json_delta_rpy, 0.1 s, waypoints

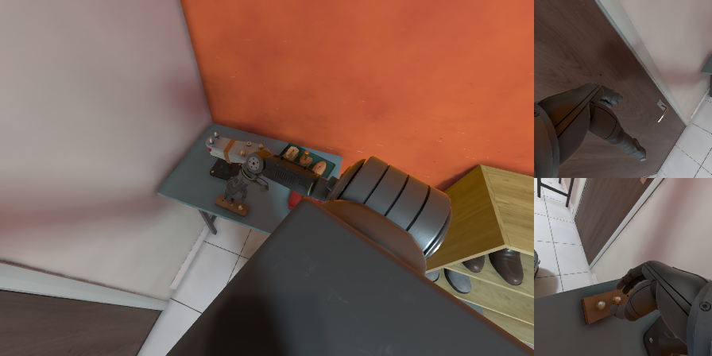R 435 -278 845, -1 0 -100, 55 84 -1, 27, tips 12 20 104, 20 59 105, 5 59 105, -8 34 56, -18 33 50. L 367 435 1552, 0 0 -100, -100 0 0, 81, tips 13 10 103, 18 -89 104, 3 -89 105, -11 -90 102, -24 -88 86. Base. Head -50 54. Camera 99 -55 1523, 38 -45 -81, -76 -65 0

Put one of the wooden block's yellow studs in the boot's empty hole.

{"right": {"position": {"x": -3.9, "y": -0.1, "z": -37.4}, "rotation": {"roll": -0.4, "pitch": -0.6, "yaw": 0.1}, "thumb": {"thumb_x": 0.2, "thumb_y": 0.6, "thumb_z": 0.3}, "index": {"index_x": 0.0, "index_y": 0.1, "index_z": 0.0}, "middle": {"middle_x": 0.0, "middle_y": 0.1, "middle_z": 0.0}, "ring": {"ring_x": -0.1, "ring_y": 0.0, "ring_z": -0.5}, "little": {"little_x": 0.1, "little_y": 0.2, "little_z": -0.2}}, "left": {"position": {"x": 0.0, "y": -0.2, "z": 0.0}}, "base": {"forward": -0.2, "left": 0.0, "turn_left": 0.0}, "head": {"pan": 0.3, "tilt": -0.1}}
